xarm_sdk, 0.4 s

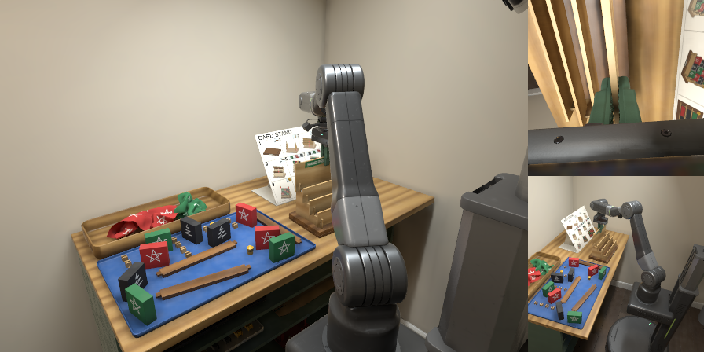R 551 -400 202, 0 0 -100, 100 -7 0, 6. Base. Camera -268 495 618, 75 -56 -36, -60 -80 -2
arm.set_servo_cartesian([550.9, -399.5, 201.9, -179.7, 0.0, 85.7])
arm.set_gripper_position(43)
base.move(0.0, 0.0, 0.0)

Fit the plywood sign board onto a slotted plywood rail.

arm.set_servo_cartesian([550.8, -399.2, 200.7, -179.8, 0.0, 85.7])
arm.set_gripper_position(143)
base.move(0.0, 0.1, 0.0)
